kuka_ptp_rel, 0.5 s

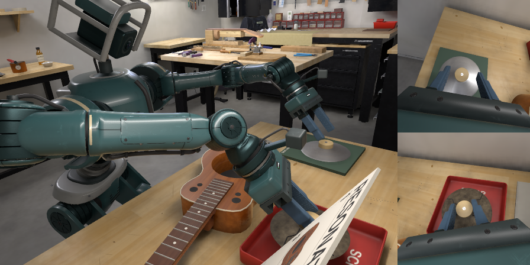R joints -47 126 46 99 -98 45 46, 601 -316 73, 69 3 -72, 5 -100 1, 37. L joints 91 25 -77 80 -112 67 31, 650 59 69, 60 -29 -74, -43 -90 0, 61. Torso joints 249. Base. Camera 561 -737 410, -30 87 -40, 95 30 -7

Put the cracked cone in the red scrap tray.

R: PTP_REL {A1 -1.40, A2 -0.37, A3 -1.35, A4 1.37, A5 -3.36, A6 -2.00, A7 2.92}
R: GRIP(32.1)
L: PTP_REL {A1 -1.44, A2 -0.69, A3 -0.59, A4 -1.29, A5 -0.91, A6 -1.30, A7 0.25}
L: GRIP(49.3)
